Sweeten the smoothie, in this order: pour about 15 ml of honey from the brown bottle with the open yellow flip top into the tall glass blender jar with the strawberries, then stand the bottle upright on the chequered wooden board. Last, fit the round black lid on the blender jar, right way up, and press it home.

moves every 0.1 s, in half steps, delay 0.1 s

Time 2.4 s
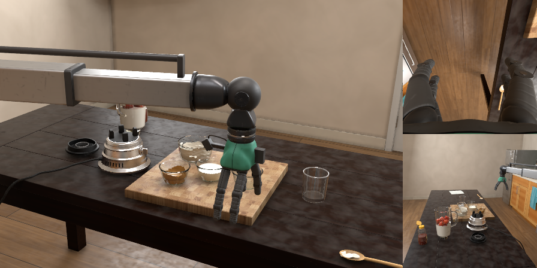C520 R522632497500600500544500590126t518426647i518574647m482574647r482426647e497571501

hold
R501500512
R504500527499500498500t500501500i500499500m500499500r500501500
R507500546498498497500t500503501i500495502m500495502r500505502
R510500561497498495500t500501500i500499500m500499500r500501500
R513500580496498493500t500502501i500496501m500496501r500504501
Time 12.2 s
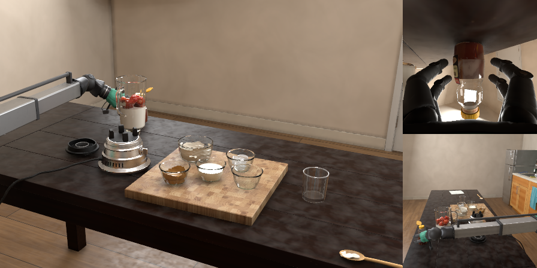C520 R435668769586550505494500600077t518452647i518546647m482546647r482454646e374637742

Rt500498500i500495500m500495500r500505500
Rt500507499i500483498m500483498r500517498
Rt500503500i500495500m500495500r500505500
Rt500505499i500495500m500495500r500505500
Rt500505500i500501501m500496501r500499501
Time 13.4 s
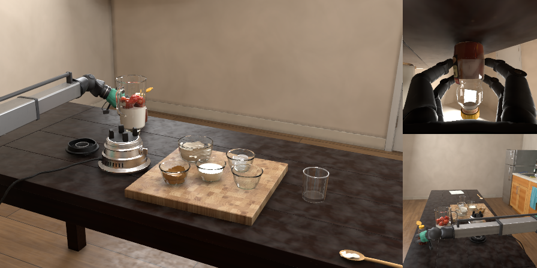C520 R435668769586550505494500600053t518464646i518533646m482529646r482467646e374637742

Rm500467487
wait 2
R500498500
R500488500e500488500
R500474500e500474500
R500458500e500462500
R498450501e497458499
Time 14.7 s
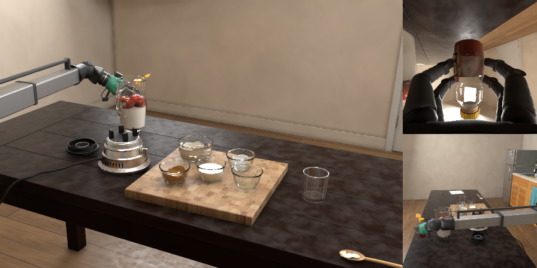C520 R435652769587549505494500600050t519466646i518532646m482527646r482470646e373622742

R500450500e500458500
R500450500e500458500
R499452498e500458500
R499452498e500458500
R500452500e500458500
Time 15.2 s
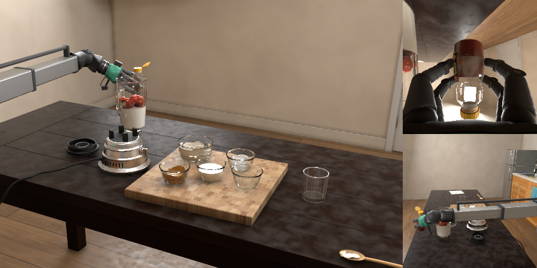C520 R435639769587549505494500600050t519466646i518532646m482527646r482470646e373609742

R500458500m500469488r500530489e503458501
R500472500e503466501
R500486500e503484501
R500498500
hold
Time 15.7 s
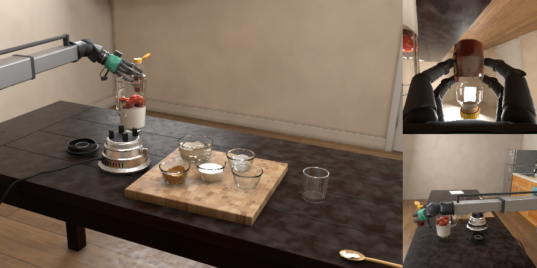C520 R435630769586550505494500600050t519466646i518532646m482527646r482470646e374599742

hold
hold
R498488501505498494500
R495480503512496489500
R495466503518492483500
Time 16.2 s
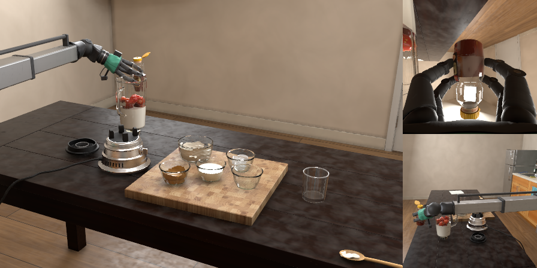C520 R435629769588548508493497600050t519466646i518532646m482527646r482470646e373600741

R494456499524490479500
R494442485531488474500
R491430477539484471500
R490430461544486475500
R489440452544488482500
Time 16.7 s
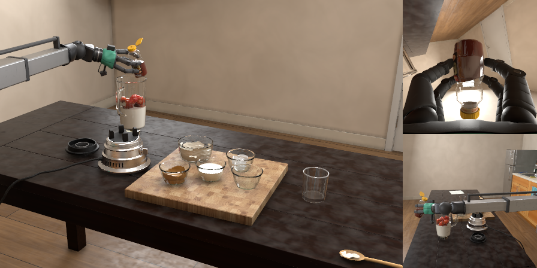C520 R434614766593523528478471593050t519466646i518532646m482527646r482470646e368600728

R493456451539490490500
R500472454535494498500
R506488459527498504500
R509496470518500505500
R504500485509500503500
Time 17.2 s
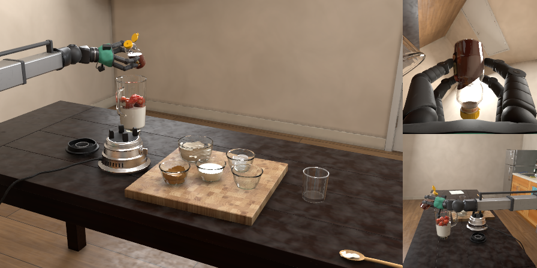C520 R434605754592509539473444578050t519466646i518532646m482527646r482470646e367600708

hold
hold
hold
R499496506511500502500
R497496509524500508500
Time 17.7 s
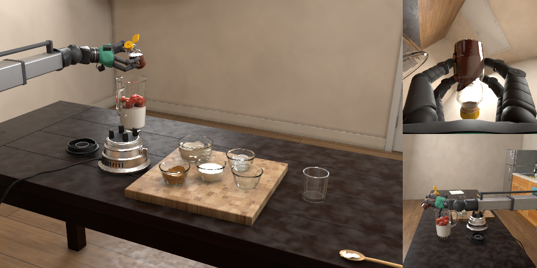C520 R434605753592509539473441576050t519466646i518532646m482527646r482470646e368600706

R495492513537500511500
R494492516547500516500
R494492516554500519500
R496488512560500520500
R497482507564500519500
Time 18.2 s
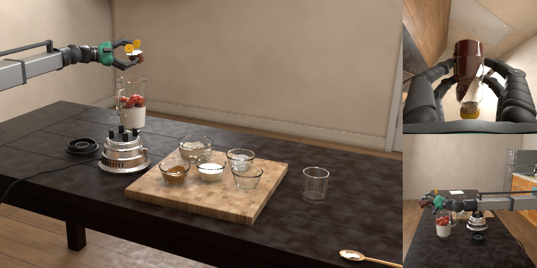C520 R432603757591505542485411544050t519466646i518532646m482527646r482470646e367600708

R500484500565500521500
R499488498563498522500
R502488489563500522500
R504482485564500519500
R508482480564500519500
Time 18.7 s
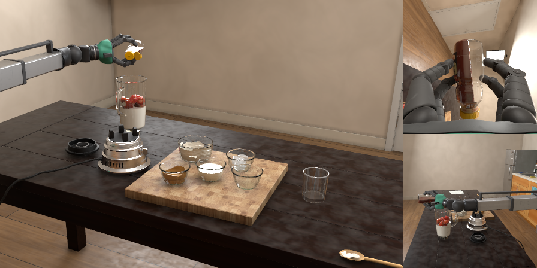C520 R433599756590499543506401484050t519466646i518532646m482527646r482469646e367600707

R508488476563500522500
R509486470562500521500
R509486470558500518500
R510492472550500517500
R509494477538500513500
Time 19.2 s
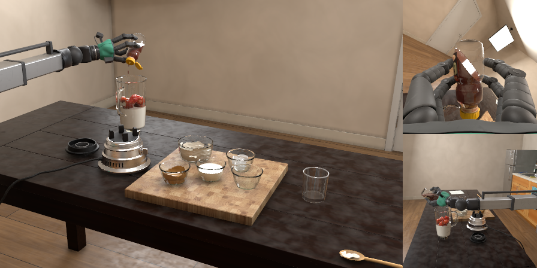C520 R435595749591493541524429434050t519466646i518532646m482527646r482469646e369600702

R508496483528500510500
R503496491515500504500
hold
R501500497500502500500
Ri501468489m501470488r501531489
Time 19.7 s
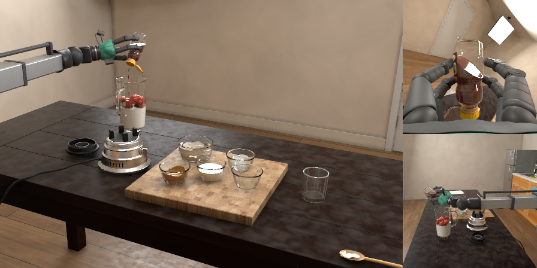C520 R436594746592491539528444422050t519466646i518532646m482527646r482469646e370600699

R500500500500500500500t499524493i501468489m501470488r501531489
Ri501468489m501469488r501531489
Ri501468489m501469488r501531489
Ri501468489m501469488r501530489
Ri501468489m501469488r501530489
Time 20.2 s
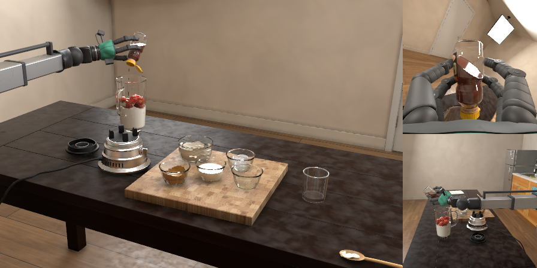C520 R437594746592491539528444422050t518466646i518532646m482527646r482470646e370600699

Ri501468489m501469488r501531489
Ri501468489m501469488r501531489
Ri501468489m501469488r501530489
Ri501468489m501469488r501530489
Ri501468489m501469488r501530489
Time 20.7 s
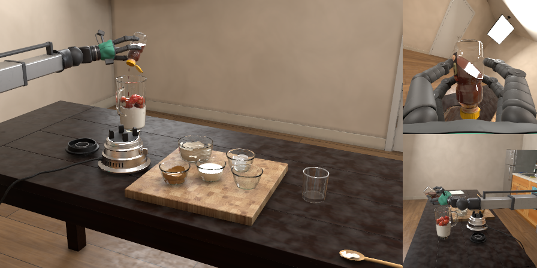C520 R437594746592491539528444422050t518466646i518532646m482527646r482470646e370600699

Ri501468489m501469488r501531489
Ri501468489m501469488r501531489
Ri501468489m501469488r501530489
Ri501468489m501469488r501530489
Ri501468489m501469488r501530489
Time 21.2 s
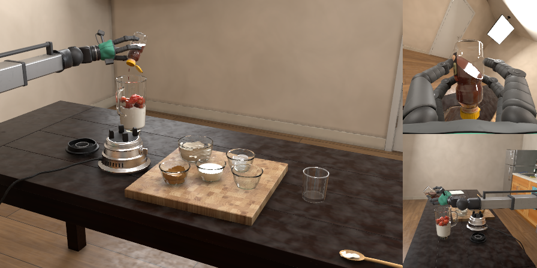C520 R437594746592491539528444422050t518466646i518532646m482527646r482470646e370600699

Ri501468489m501469488r501530489
Ri501468489m501469488r501530489
Ri501468489m501469488r501530489
Ri501468489m501469488r501530489
Ri501468489m501469488r501530489
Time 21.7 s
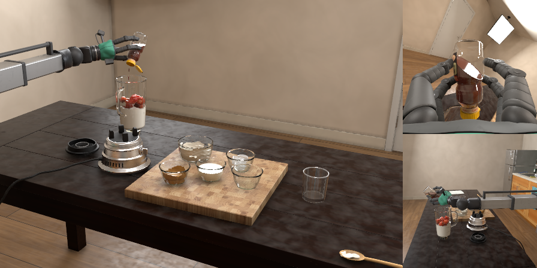C520 R437594746592491539528444422050t518466646i518532646m482527646r482470646e370600699

Ri501468489m501469488r501530489
Ri501468489m501469488r501530489
R497500507491500497500i501468489m501469488r501530489
R493502514477500491500i501468489m501469488r501530489
R491508523463500489500i501468489m501469488r501530489
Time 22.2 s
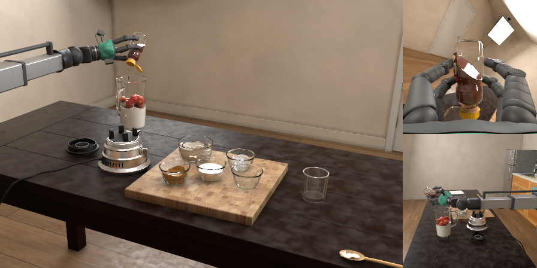C520 R436594746592492539527441424050t518466646i518532646m482527646r482470646e370600699

R492508527453500484500i501468489m501469488r501530489
R490510528443500481500i501468489m501469488r501530489
R490512528440500480500i501468489m501469488r501530489
R492514524438500479500i501468489m501470488r501530489
R491516523435498479500i501468489m501470488r501530489
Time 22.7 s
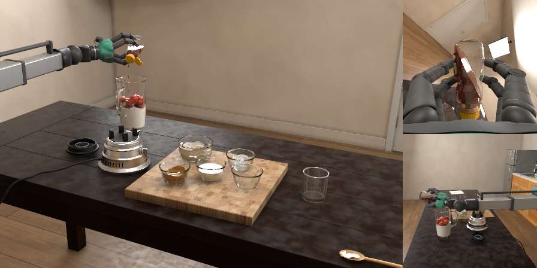C520 R434597754591496542513407465050t518466646i518532646m482527646r482470646e368600705

R491512518437498478500
R495512511437500478500
R499514506437500478500
R500514500438500479500
R501514494438500479500
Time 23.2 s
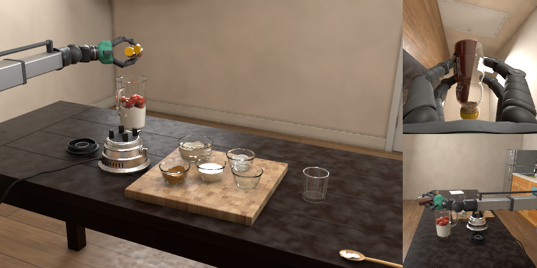C520 R432601758590503543491404525050t518466646i518532646m482527646r482470646e367600708

R504514488438500479500
R506512484440500480500
R506506484449500482500
R504504485461500485500
R502504489472500490500
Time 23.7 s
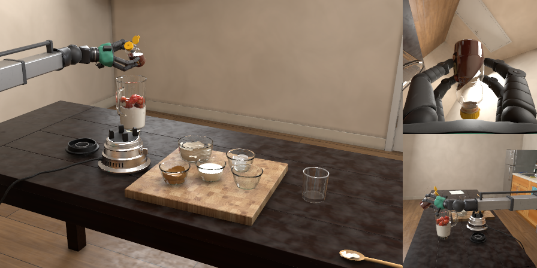C520 R433604754591508540475433570050t518466646i518532646m482527646r482470646e368600707

R501504494485500496500
hold
hold
hold
R500496483495500496500
